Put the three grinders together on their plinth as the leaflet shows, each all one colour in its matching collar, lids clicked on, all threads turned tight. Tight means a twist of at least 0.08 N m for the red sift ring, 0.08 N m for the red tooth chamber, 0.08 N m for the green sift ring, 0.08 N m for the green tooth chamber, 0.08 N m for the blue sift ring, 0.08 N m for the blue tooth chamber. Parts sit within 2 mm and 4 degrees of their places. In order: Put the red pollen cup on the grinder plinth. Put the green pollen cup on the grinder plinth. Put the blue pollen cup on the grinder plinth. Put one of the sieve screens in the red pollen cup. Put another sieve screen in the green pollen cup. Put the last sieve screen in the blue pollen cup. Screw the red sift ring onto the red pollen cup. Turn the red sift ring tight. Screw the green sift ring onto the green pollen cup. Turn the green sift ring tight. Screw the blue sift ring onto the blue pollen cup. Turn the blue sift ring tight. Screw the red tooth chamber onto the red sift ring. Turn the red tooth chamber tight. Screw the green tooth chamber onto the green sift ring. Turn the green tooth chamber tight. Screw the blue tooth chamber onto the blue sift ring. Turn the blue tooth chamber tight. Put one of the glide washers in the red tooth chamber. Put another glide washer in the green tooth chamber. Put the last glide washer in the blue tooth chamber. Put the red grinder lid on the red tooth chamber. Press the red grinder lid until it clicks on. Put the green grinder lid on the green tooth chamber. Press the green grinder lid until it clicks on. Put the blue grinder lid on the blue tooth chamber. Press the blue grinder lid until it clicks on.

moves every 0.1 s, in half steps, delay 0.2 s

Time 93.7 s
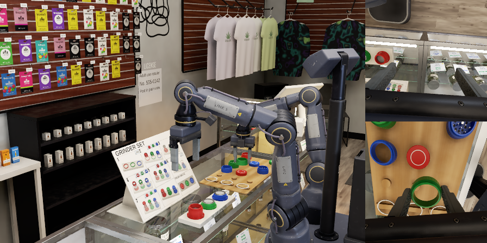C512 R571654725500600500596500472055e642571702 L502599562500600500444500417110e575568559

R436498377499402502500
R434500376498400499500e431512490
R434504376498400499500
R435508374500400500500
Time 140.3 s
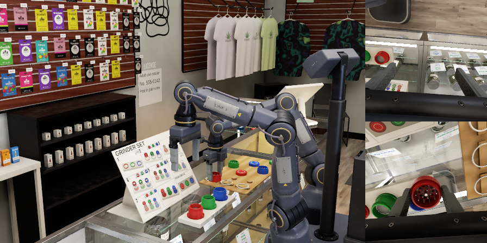C512 R533654672500600500564500577055e608576687 L502599562500600500444500417110e575568559

R447502373499416502500e429544436
R447504369499414502500
R452506380499420502500
R463506408499438502500
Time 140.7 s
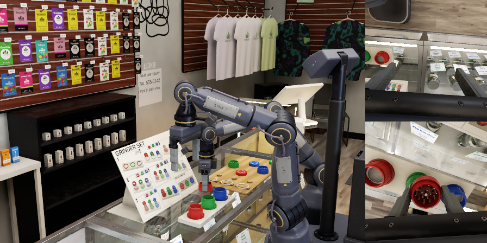C512 R522654645501600500508500600055e592584676 L502599562500600500444500417110e575568559

R477506439499458502500e459548466
R485504459499470502500e457554497
R490504475500482500500e463550506
R495502491500492500500e479528505
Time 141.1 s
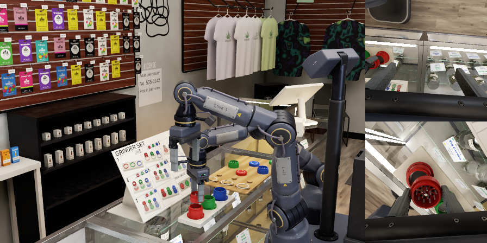C512 R513656624500600500463500593055e581595664 L502599562500600500444500417110e575568559

hold
hold
R504498500
hold
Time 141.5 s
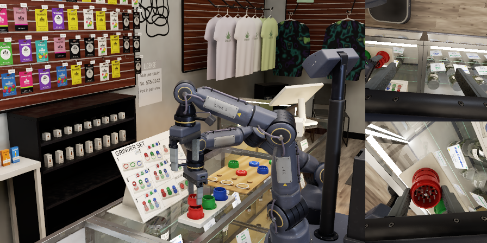C512 R512657621500600500455500589055e576601665 L502599562500600500444500417110e575568559

hold
hold
hold
R505498503
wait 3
R504504500
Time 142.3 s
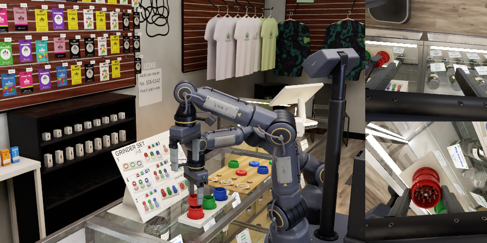C512 R512657621500600500455500589055e577601666 L502599562500600500444500417110e575568559

R504510500
R504512502
R504512502
R504512500
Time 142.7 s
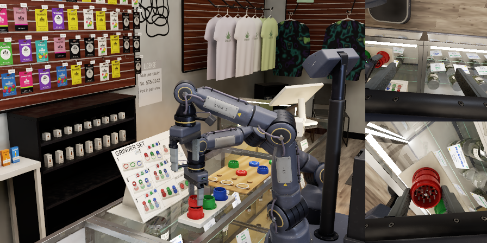C512 R512658621500600500455500589055e577601666 L502599562500600500444500417110e575568559

R503510499
R502508501
R504506502
hold
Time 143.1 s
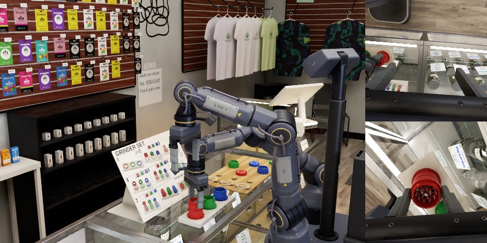C512 R512661621500600500455500589055e576601666 L502599562500600500444500417110e575568559

hold
R504506502500526500500
R504506502500556500500
R504506502500586500500
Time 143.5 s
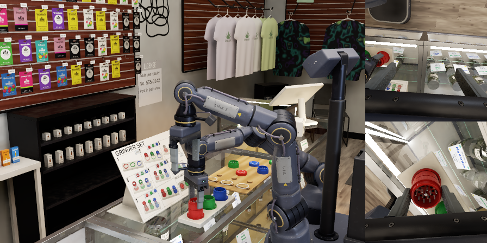C512 R512661621500600500456500590055e576601667 L502599562500600500444500417110e575568559

R502506501500606500500
R502506501500618500500
R502506501500622500500
R502506501500622500500
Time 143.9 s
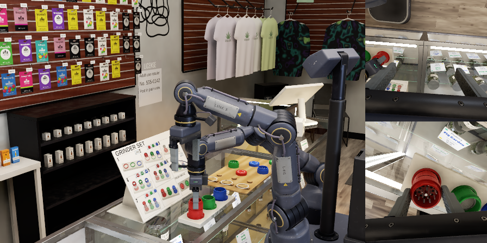C512 R512661621500600500507500600055e577600665 L502599562500600500444500417110e575568559

R502506501500622500500
R504506502500622500500
R504506502500622500500
R504506502500620500500
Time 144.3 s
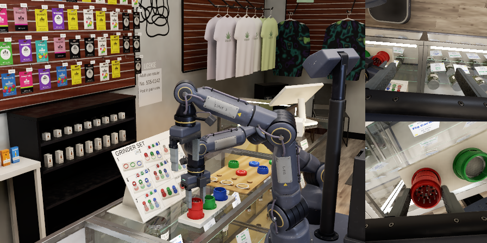C512 R512661621500600500586500552055e579598662 L502599562500600500444500417110e575568559

R504506502500618500500
R504506502500620500500
R504506502500622500500
R504506502500618500500
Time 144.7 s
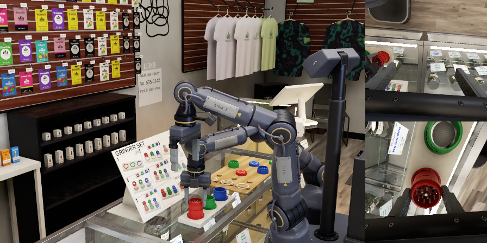C512 R512661621500600499595500470055e581595659 L502599562500600500444500417110e575568559

R504506502500620500500
R504506502501620498500
R504506502501622498500
R504506502500620500500
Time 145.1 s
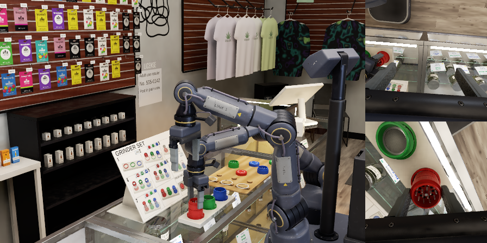C512 R512661621500600499541500409055e583594655 L502599562500600500444500417110e575568559

R504506502502620501500
R504506502501622498500
R504506502501620498500
R504506502500620500500
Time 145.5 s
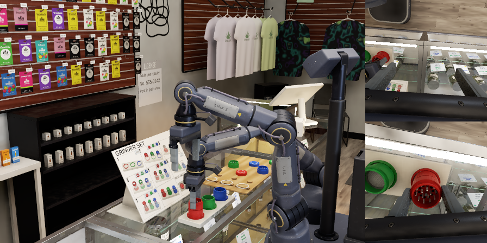C512 R512661621500600500458500409055e584593651 L502599562500600500444500417110e575568559

R504506502500620500500
R504506502500620500500
R504506502500622500500
R504506502500618500500
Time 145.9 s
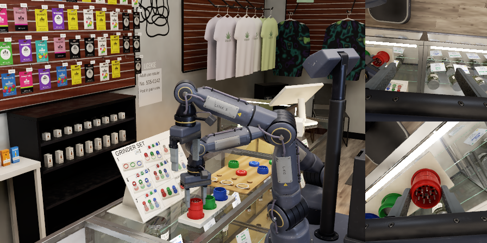C512 R512661621500600500404500471055e586593647 L502599562500600500444500417110e575568559

R504506500500618500500
R504506500500622500500
R504506500500618500500
R504506502498600499500
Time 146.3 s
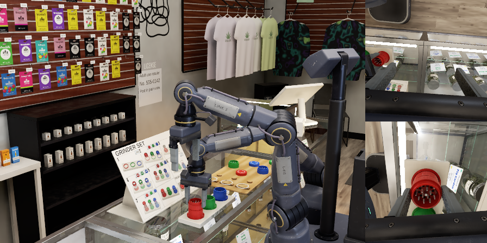C512 R512661621500600500415500552055e588593642 L502599562500600500444500417110e575568559

R504506502498578499500
R504506502500542500500
R502506501500518500500
hold
